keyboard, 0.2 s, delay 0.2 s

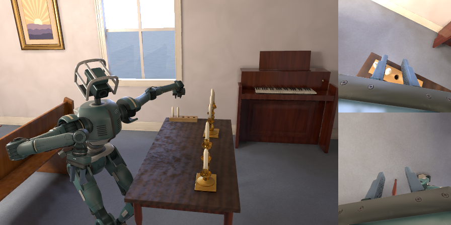R -446 698 1042, -16 95 -26, -87 -1 49, 47. L 59 701 2336, -6 71 70, 100 0 8, 33. Base. Camera 930, -1 34 94, 100 3 0

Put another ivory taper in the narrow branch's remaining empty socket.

L> d1 f20 x1
